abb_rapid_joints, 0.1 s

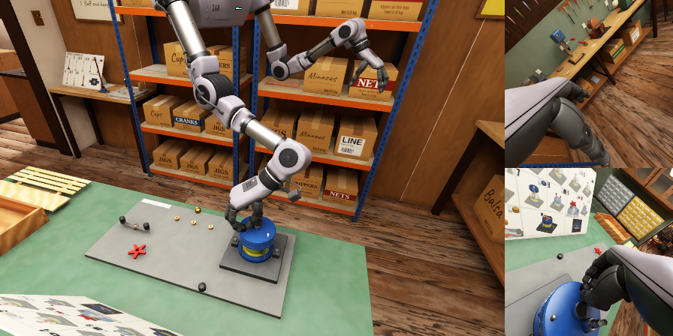R joints 27 4 48 -24 -103 135, 446 -409 129, -3 -3 -100, -73 -68 4, 11, tips 14 33 124, 22 60 125, 5 59 125, -12 42 56, -27 38 52. L joints 16 13 113 12 -92 5, 531 326 354, 0 0 -100, -100 0 0, 96, tips 15 12 123, 26 -105 124, 5 -106 125, -16 -106 122, -40 -102 103. Torso joints 668. Base. Camera 708 -795 612, -45 71 -55, 83 55 4
T_ROB_R: MoveAbsJ [27.0,4.3,48.2,-24.1,-103.4,134.7], vmax, fine, tool0;
T_ROB_R: g_MoveTo 11.0;
T_ROB_R: Set_thumb [14.3,33.5,123.5];
T_ROB_R: Set_index [21.6,60.2,124.7];
T_ROB_R: Set_middle [5.0,58.7,124.6];
T_ROB_R: Set_ring [-11.7,42.0,56.4];
T_ROB_R: Set_little [-27.3,38.4,51.9];
T_ROB_L: MoveAbsJ [16.1,12.7,113.1,11.8,-91.6,5.0], vmax, fine, tool0;
T_ROB_L: g_MoveTo 96.0;
T_ROB_L: Set_thumb [15.0,12.0,123.1];
T_ROB_L: Set_index [25.9,-105.4,124.4];
T_ROB_L: Set_middle [5.0,-106.2,125.3];
T_ROB_L: Set_ring [-16.1,-106.3,121.7];
T_ROB_L: Set_little [-39.7,-102.0,103.2];
Set_torso [667.6];
Set_base [0.0,0.0,0.0];

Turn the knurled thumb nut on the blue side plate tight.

T_ROB_R: MoveAbsJ [31.7,5.6,41.5,-17.5,-106.0,145.1], vmax, fine, tool0;
T_ROB_R: g_MoveTo 10.7;
T_ROB_R: Set_thumb [14.3,32.5,123.5];
T_ROB_R: Set_index [21.6,61.2,124.7];
T_ROB_R: Set_middle [5.0,59.7,124.6];
T_ROB_R: Set_ring [-11.6,41.5,58.0];
T_ROB_R: Set_little [-27.3,37.4,52.9];
T_ROB_L: MoveAbsJ [16.2,12.8,113.1,12.0,-91.7,5.0], vmax, fine, tool0;
Set_base [-0.1,-0.1,0.0];
